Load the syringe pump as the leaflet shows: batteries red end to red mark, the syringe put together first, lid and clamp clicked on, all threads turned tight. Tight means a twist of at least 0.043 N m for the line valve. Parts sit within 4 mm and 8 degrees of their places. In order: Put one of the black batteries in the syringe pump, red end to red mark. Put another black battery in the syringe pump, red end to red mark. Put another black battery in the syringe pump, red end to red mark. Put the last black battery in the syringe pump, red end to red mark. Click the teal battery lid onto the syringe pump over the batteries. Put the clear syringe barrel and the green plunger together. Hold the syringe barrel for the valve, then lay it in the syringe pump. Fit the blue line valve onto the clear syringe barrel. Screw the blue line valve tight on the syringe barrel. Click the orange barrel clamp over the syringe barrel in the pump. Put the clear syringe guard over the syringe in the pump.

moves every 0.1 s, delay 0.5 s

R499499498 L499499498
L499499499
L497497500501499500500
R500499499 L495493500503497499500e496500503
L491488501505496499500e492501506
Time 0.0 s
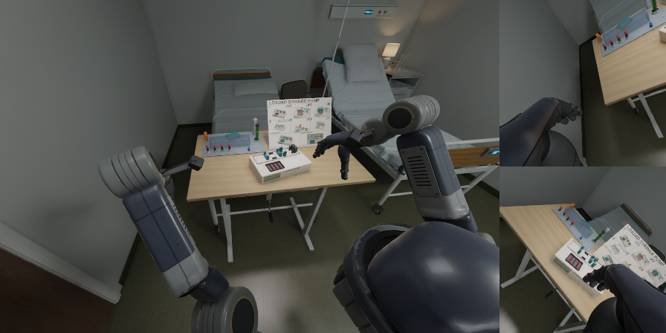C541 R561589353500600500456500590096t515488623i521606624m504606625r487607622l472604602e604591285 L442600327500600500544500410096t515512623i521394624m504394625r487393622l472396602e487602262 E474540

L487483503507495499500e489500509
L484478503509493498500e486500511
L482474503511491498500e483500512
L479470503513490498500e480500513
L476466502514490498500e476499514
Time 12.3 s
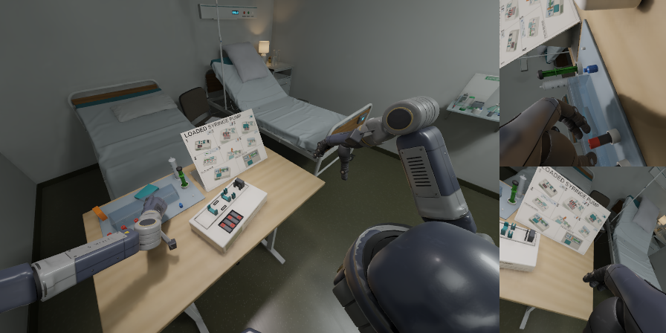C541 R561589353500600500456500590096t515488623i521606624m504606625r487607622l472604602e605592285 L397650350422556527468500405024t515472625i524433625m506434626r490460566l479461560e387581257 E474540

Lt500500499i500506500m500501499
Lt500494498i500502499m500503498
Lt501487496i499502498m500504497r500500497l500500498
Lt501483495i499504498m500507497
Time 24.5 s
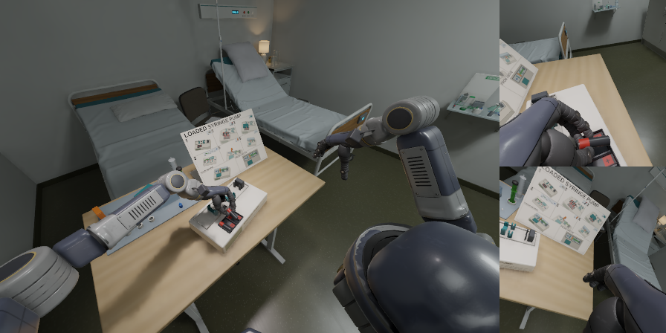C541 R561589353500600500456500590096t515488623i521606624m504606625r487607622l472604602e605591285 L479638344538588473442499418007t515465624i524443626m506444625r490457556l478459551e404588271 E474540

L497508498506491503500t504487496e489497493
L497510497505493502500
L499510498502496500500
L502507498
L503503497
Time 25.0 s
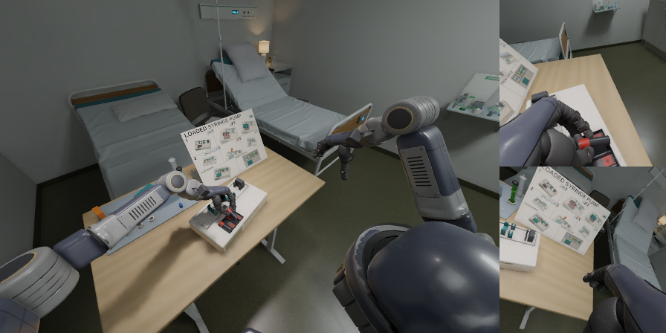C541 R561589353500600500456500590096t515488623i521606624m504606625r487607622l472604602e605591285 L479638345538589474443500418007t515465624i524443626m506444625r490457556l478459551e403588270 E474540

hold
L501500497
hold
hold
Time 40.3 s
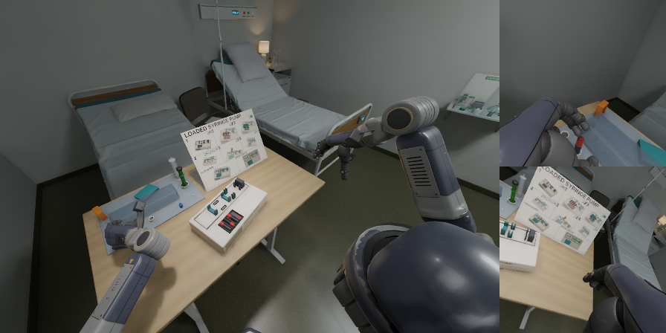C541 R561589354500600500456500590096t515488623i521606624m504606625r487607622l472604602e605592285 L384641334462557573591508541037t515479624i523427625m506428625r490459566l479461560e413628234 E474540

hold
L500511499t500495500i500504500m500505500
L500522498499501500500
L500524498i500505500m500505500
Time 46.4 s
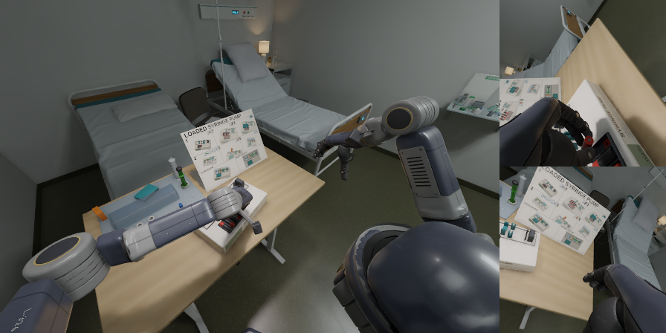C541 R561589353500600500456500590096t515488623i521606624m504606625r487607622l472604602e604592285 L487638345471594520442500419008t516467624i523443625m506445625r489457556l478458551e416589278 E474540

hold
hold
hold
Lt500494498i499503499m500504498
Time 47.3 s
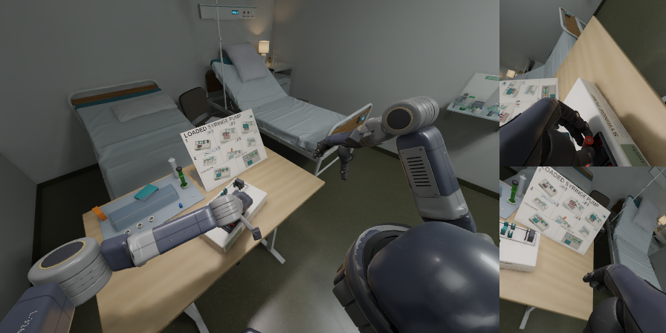C541 R561589353500600500456500590096t515488623i521606624m504606625r487607622l472604602e604592285 L487642345471593522441501419008t516466624i523443625m506445625r489457556l478458551e416591277 E474540

Lt499510501i500493500m500491500r501503503l501503503
Lt499511501r500502506l501502505
Lt500511502m500499501r500501504l501501503
Lt500511501r500500503l500500502
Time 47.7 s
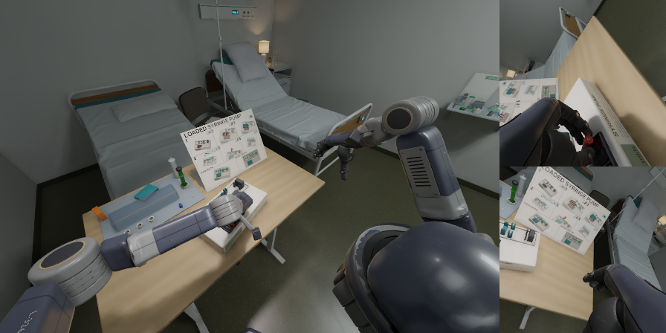C541 R561589353500600500456500590096t515488623i521606624m504606625r487607622l472604602e604592285 L487642345471593522441501419012t516467624i523440626m506442625r489457556l478458551e416591277 E474540

Lt501508501r500500502l500500502
Lt500497500r500500502
Lt500494500r500500502l501500502
Lt500494500r500500502l501500502
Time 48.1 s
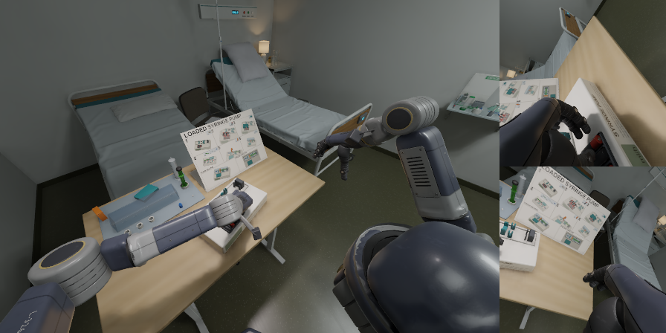C541 R561589353500600500456500590096t515488623i521606624m504606625r487607622l472604602e604592285 L487642345471593522441501419027t514474624i523433625m506432625r490460561l478461555e416591277 E474540

L499495499499500498500t500496500r500500502
L498488500496500494500t501496500l500500502
L496487501492500488500r500500501l500500501
L494491502488499483500t500499500
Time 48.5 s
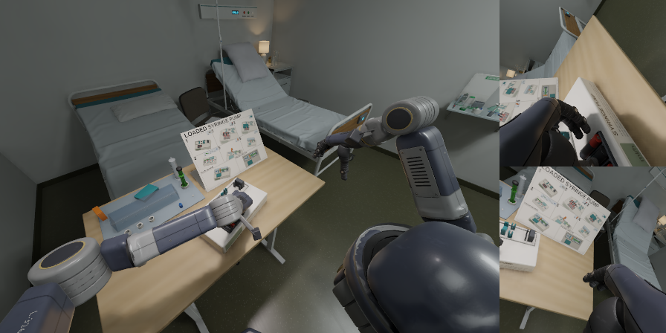C541 R561589353500600500456500590096t515488623i521606624m504606625r487607622l472604602e605592285 L487642345471593522441500419030t515478625i523433625m506433626r490460564l478461557e416591277 E474540

L494495502487499483500t500501500e491502494
L495496501490499486500e494502496
L497497501494500491500
hold
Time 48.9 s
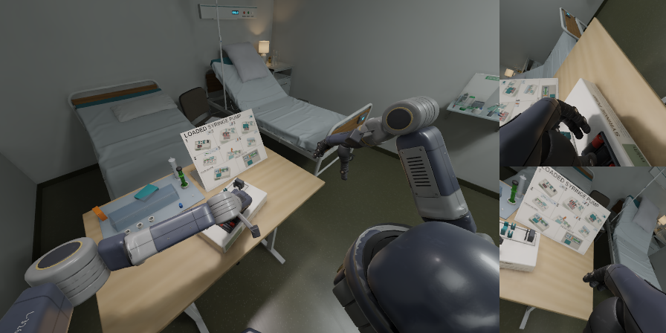C541 R561589353500600500456500590096t515488623i521606624m504606625r487607622l472604602e604592285 L486639346479597516441501419025t515473625i523433625m506433626r490460566l479461560e413591276 E474540

hold
hold
hold
hold
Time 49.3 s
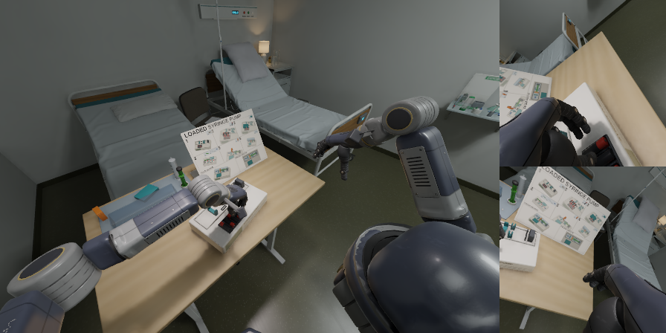C541 R561589353500600500456500590096t515488623i521606624m504606625r487607622l472604602e605592285 L486638346499600502442500418026t515474625i523433625m506433626r490460566l479461560e411592274 E474540

L499500498
hold
hold
hold
L500500498t500494500i500505500m500506500
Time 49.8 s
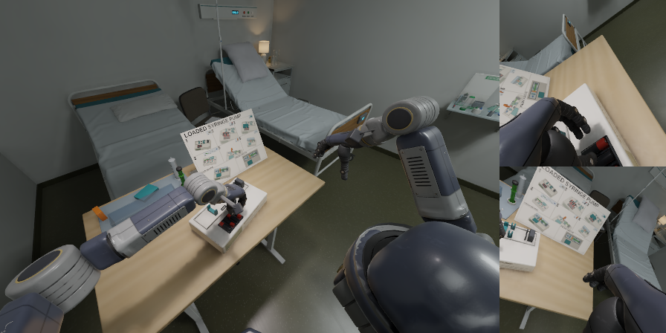C541 R561589353500600500456500590096t515488623i521606624m504606625r487607622l472604602e605591285 L485638346500600500442500419026t515474625i523433625m506433626r490460566l479461560e411592274 E474540

L500501498500499500500
L499502498t500494500i500505500m500506500
L499502499t500495500i500505500m500506500
L499502499t500495500i500505500m500506500
L500502499t500495500i500505500m500506500
L500502498t500495500i500505500m500506500
L500502498t500495500i500505500m500505500
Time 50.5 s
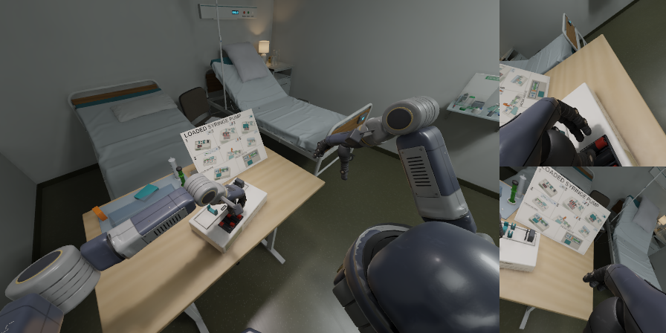C541 R561589353500600500456500590096t515488623i521606624m504606625r487607622l472604602e605591285 L485638346500600500443500418015t515468625i523437625m506439626r490460566l479461560e410592273 E474540

L500502499t500494500i500506500m500503499
L499503499t500496499i500502500m500503499
L499507498t500492497i499503498m500504498r500500499l500500499
L499513498t501488496i499505498m499506497r500500497l501500497
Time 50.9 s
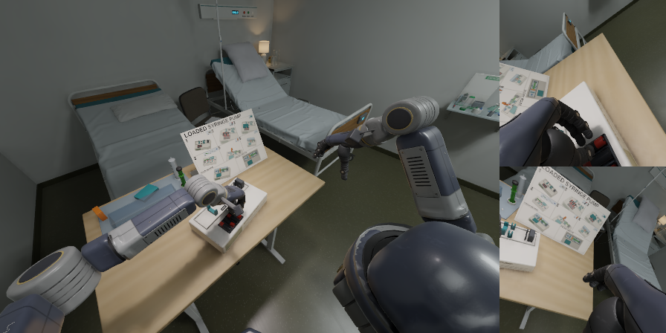C541 R561589353500600500456500590096t515488623i521606624m504606625r487607622l472604602e605591285 L485640346500600500442500418001t515462625i524444626m506447626r490460566l479461560e411593273 E474540

L500516498t500495498i500502499m500502499
L499520497t500496499r500500497l501499497
L498520497t500492497i499502499m500502500r500500497
L498518497m500502501r500499498
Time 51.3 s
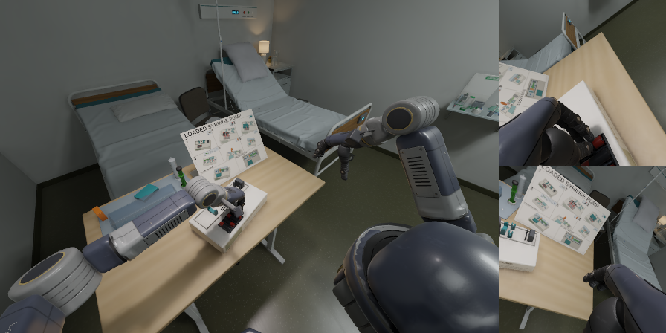C541 R561589353500600500456500590096t515488623i521606624m504606625r487607622l472604602e605592285 L485642346500600501442501418000t516458624i523448625m507450625r490460565l478461559e411594273 E474540

L498507498
L496496497497499500500l500500499e496494501
L490494493m500500501
L484495488t500490497i500503499r500499499
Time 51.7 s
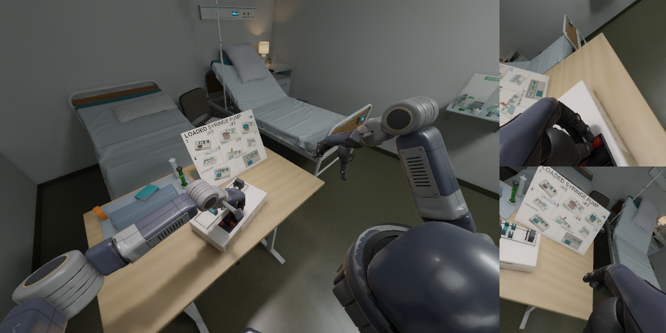C541 R561589354500600500456500590096t515488623i521606624m504606625r487607622l472604602e604592287 L486643348500600503442503418000t515459625i524449625m506453622r490460562l479460556e412596274 E474540

L488502488t500490497i499504499m499502499r500499498l500499499
L494509493t500489496m499503498
L499515497t500488496i499505498m500504498r499499498l500499498
L499519499t500489496m500504499r499499498
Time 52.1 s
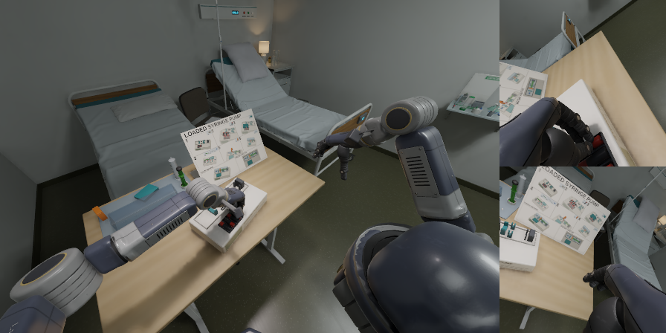C541 R561590353500600499456500590096t515488623i521606624m504606625r487607622l472604602e604591285 L483641344500600500443500418000t516458624i523448625m506452624r490459561l479460555e409594272 E474540

L499520498t500493498i499503499m500501501r500500499
L498518498r500500501l501501501
L498507498r500501502
L498496496l500501502
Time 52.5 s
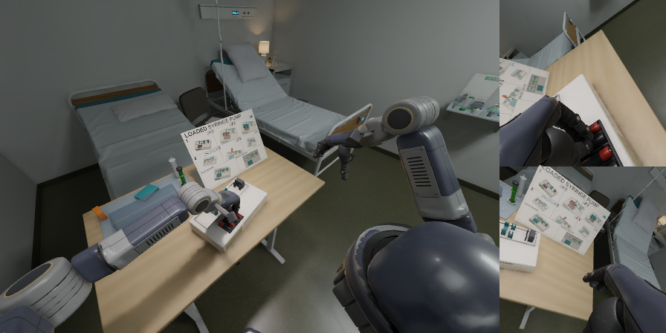C541 R561589354500600500456500590096t515488623i521606624m504606625r487607622l472604602e605592286 L481643344501600501443502418000t516457624i523448625m506453623r490458559l478459553e407596270 E474540

L496493489e492496497
L495495482t499494498m501500500e488498492
L496502483t500493497m500500499r500500501
L498510490t500492497m500501499
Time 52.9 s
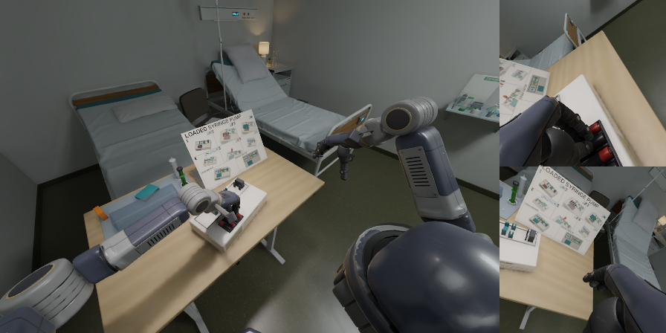C541 R561589354500600500456500590096t515488623i521606624m504606625r487607622l472604602e604592286 L481643344501600501443501418000t516457624i523447626m505454623r490458559l479460553e407596270 E474540

L500515497t500490496i499505498m500503498r500500499
L499519499t500489496r500499498l501499499
L499519499t500493498i500503499m500501502
L499517499
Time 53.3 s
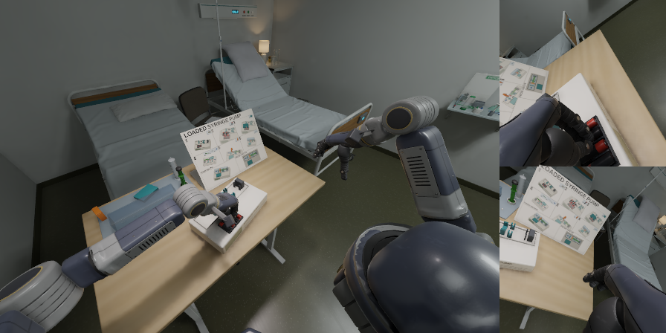C541 R561589353500600500456500590096t515488623i521606624m504606625r487607622l472604602e605591285 L480642338500600500443500418000t516457624i523448626m506452624r490459560l478460555e404596266 E474540

L499507499r500500501
L497496498m500499501l500501501
L491493493
L485495489t499494498m500498500r500501501
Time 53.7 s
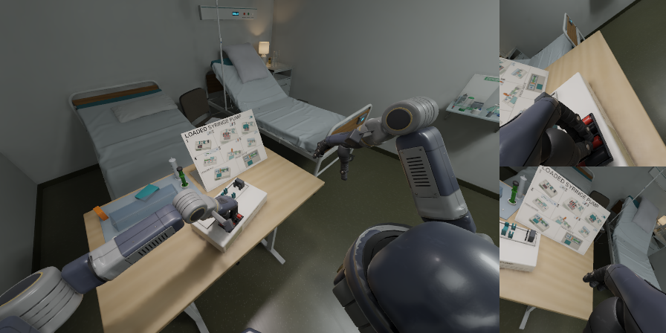C541 R561589354500600500456500590096t515488623i521606624m504606625r487607622l472604602e604592287 L480643339501600502443502418000t516458624i523448625m506455622r490458559l479459554e404598267 E474540

L488502489t499493497m500500499l501500501e490501491
L494510493t499491497i499504498m500501499l501500500
L498515498t500489496i498505498m500503499r500499499l500499499
L499519499t500491497i498505498m500503500r500499498l500499498
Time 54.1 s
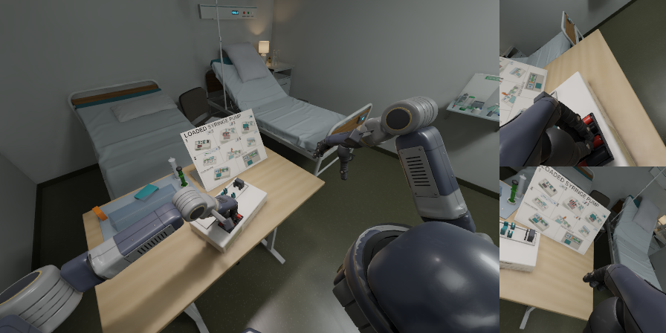C541 R561590354500600499456500590096t515488623i521606624m504606625r487607622l472604602e604591285 L478642336500600500443500418000t517457625i524448625m506453624r490458560l478460554e402597265 E474540

L499520499t499493498i499504499m500501501
L498518499l501500500
L498507499r500500501
L498497499l500501501
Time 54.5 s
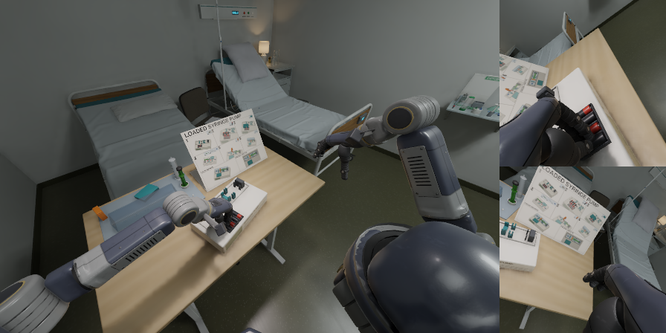C541 R561589354500600500456500590096t515488623i521606624m504606625r487607622l472604602e605591286 L475643335501600501443502418000t516457624i524448625m506454622r490458560l478460554e400598263 E474540

L499495499
Lt499496498i499503499m500498500r500501501l500500501
Lt499495498r500501502l501500502
Lt499493497i499504498m500500499
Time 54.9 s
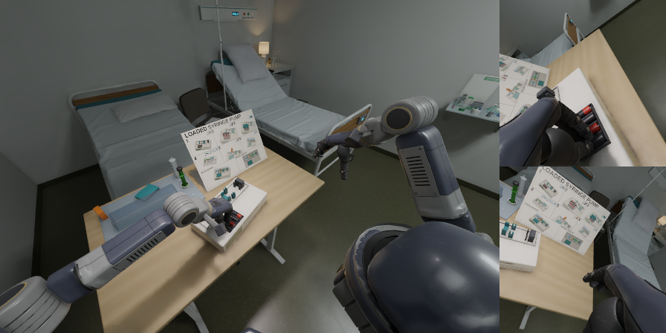C541 R561589354500600500456500590096t515488623i521606624m504606625r487607622l472604602e604592286 L475643335501600501443501418000t516457624i524447626m506455623r490458559l479459554e400598263 E474540

Lt500489496i498506498m500502499r500500499l500500499
Lt500488496m500503499r500499498
L500500500t500487495i498507497r500500497l500500498
L500500500t500488495i498507497r500499497l500499498
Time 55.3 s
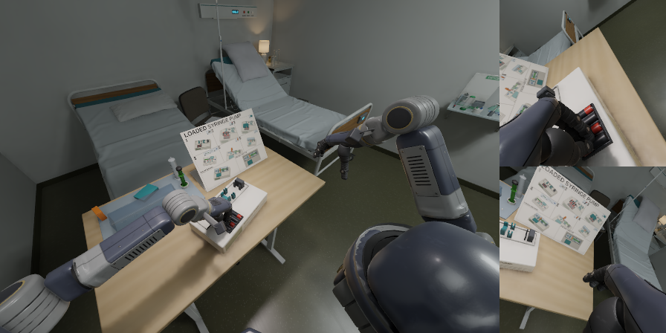C541 R561589353500600500456500590096t515488623i521606624m504606625r487607622l472604602e605591285 L475641334500600500443500418000t517457624i524448626m506452624r490459561l479460555e400597263 E474540

Lt499496499i499503499m500499501l501499498
Lt499498499i499502499l500499499
Lt499499499m500498501r499500501l500500501
Li500502499r499501503l500501502
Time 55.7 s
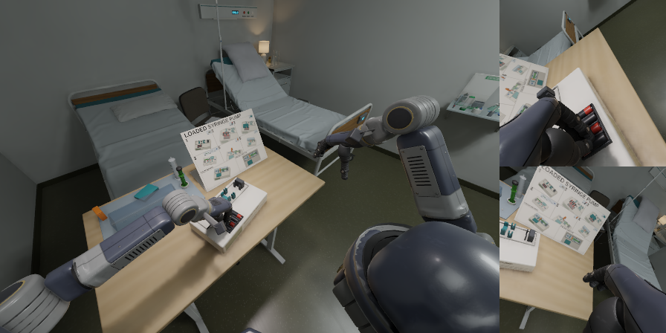C541 R561589354500600500456500590096t515488623i521606624m504606625r487607622l472604602e605591285 L475641334500600500443500418000t517455624i524448626m506453624r490459560l478460554e400597262 E474540

Lt499497498m500499500r500501503l501501502
L499492499500501500500
L499482498t499497499e498489505
L499472498e497484507
L499465499i499502499e497482508
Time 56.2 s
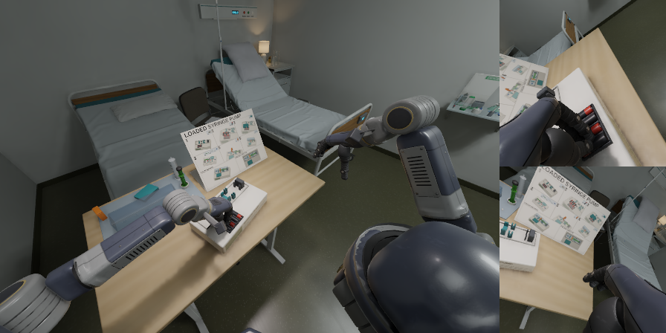C541 R561589353500600500456500590096t515488623i521606624m504606625r487607622l472604602e605591285 L475641335500600500443500418000t517457624i524447625m506452624r490458558l478459553e400597263 E474540

L500467499e499484508
L500476498e500488506
L500487498
hold
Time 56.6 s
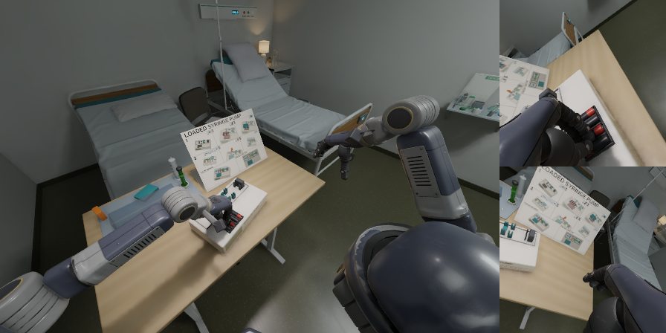C541 R561589353500600500456500590096t515488623i521606624m504606625r487607622l472604602e605591285 L475637334500600500442500418000t517457624i525447625m506452624r490459561l479460555e399594264 E474540

L499499499
hold
hold
Lt499498499
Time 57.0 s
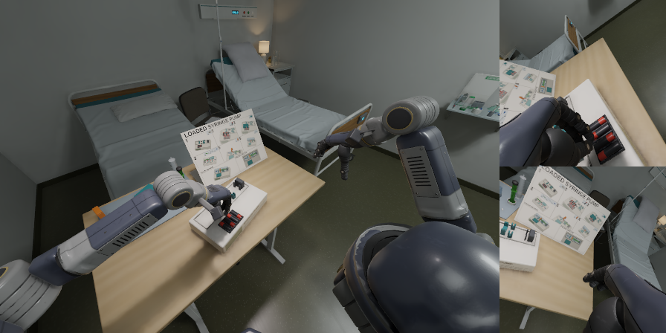C541 R561589353500600500456500590096t515488623i521606624m504606625r487607622l472604602e605591285 L475624334500600500442500418000t517456624i524447625m506452624r490459561l479460555e398588266 E474540

Lm499499501
L499499498
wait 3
B503497497
Lm501499500 B511489489
Li499503499 B520478479
